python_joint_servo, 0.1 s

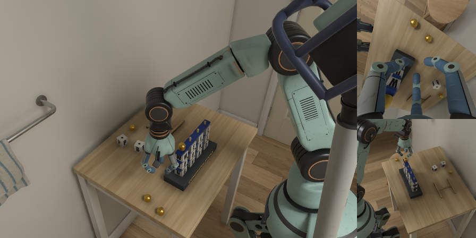R joints -25 10 105 -6 55 36, 395 179 132, -1 0 -100, 99 -14 -1, 37, tips 0 -26 146, 23 13 146, -23 13 147. Torso joints 152. Base. Camera 100 727 880, 30 -69 -66, -91 -42 3
arm.servo_j([-0.428, 0.177, 1.837, -0.098, 0.954, 0.620])
arm.gripper.move(0.037)
arm.move_thumb(0.000, -0.026, 0.146)
arm.move_index(0.023, 0.013, 0.146)
arm.move_middle(-0.023, 0.013, 0.147)
torso.move(0.152)
base.move(0.000, 0.000, 0.000)

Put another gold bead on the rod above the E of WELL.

arm.servo_j([-0.457, 0.282, 1.818, -0.109, 0.864, 0.662])
arm.gripper.move(0.036)
arm.move_middle(-0.023, 0.013, 0.146)
